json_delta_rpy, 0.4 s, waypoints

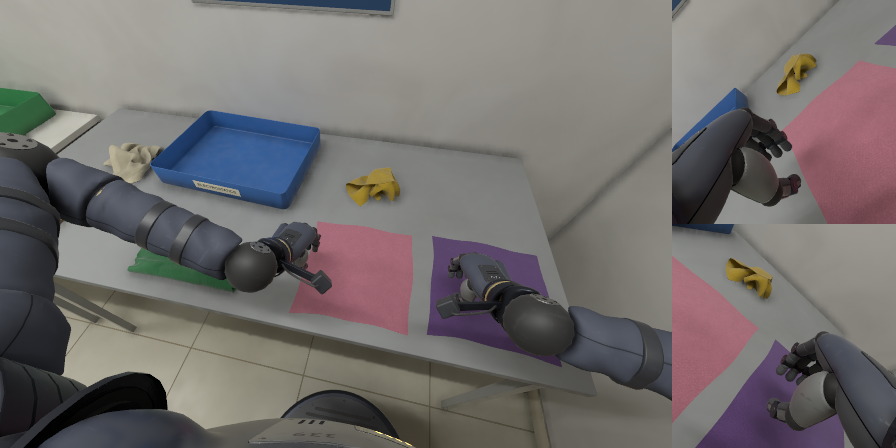R 413 -192 117, 17 1 -99, 98 9 17, 30, tips 15 24 124, 21 69 125, 4 70 126, -13 69 122, -28 71 109. L 426 129 117, 17 -3 -98, -97 18 -17, 30, tips 14 -24 124, 21 -69 125, 4 -69 125, -13 -70 122, -27 -71 110. Base. Head 10 52. Camera 124 13 642, 60 11 -79, 17 -98 0

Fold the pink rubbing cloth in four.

{"right": {"position": {"x": 0.8, "y": 1.7, "z": -0.2}, "rotation": {"roll": 0.0, "pitch": 0.1, "yaw": 0.0}, "thumb": {"thumb_x": 0.2, "thumb_y": 0.2, "thumb_z": 0.0}, "index": {"index_x": 0.0, "index_y": 0.1, "index_z": 0.0}, "middle": {"middle_x": 0.0, "middle_y": -0.4, "middle_z": 0.0}, "ring": {"ring_x": 0.0, "ring_y": -0.8, "ring_z": -0.1}, "little": {"little_x": 0.1, "little_y": 0.2, "little_z": 0.0}}, "left": {"position": {"x": -0.3, "y": 1.0, "z": -0.1}, "thumb": {"thumb_x": 0.1, "thumb_y": 0.3, "thumb_z": 0.0}, "index": {"index_x": 0.0, "index_y": 0.3, "index_z": 0.0}, "middle": {"middle_x": 0.1, "middle_y": 0.7, "middle_z": 0.0}, "ring": {"ring_x": 0.0, "ring_y": -0.1, "ring_z": 0.0}, "little": {"little_x": 0.0, "little_y": -0.2, "little_z": 0.0}}, "base": {"forward": 0.0, "left": 0.0, "turn_left": -2.4}, "head": {"pan": 0.1, "tilt": 0.0}}
